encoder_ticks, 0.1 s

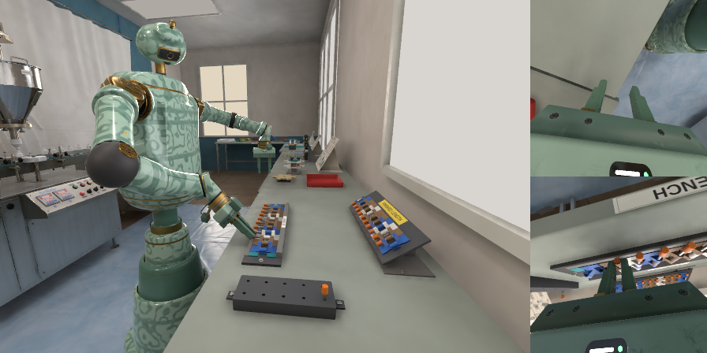R joints 49 54 -96 123 20 -82 118, 409 -217 30, 70 0 -72, 0 100 0, 10. L joints 68 71 -80 118 105 -97 -1, 376 339 120, 0 0 -100, -98 -21 0, 42. Torso joints 405. Base. Camera 556 -914 365, -14 97 -21, 99 14 -2
2609,2658,958,3447,2272,1112,3395,10,2817,2853,1135,3385,3238,946,2032,42,405,0,0,2048

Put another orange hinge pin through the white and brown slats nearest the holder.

2611,2655,960,3441,2271,1116,3393,0,2817,2852,1135,3383,3238,945,2031,42,405,0,0,2048
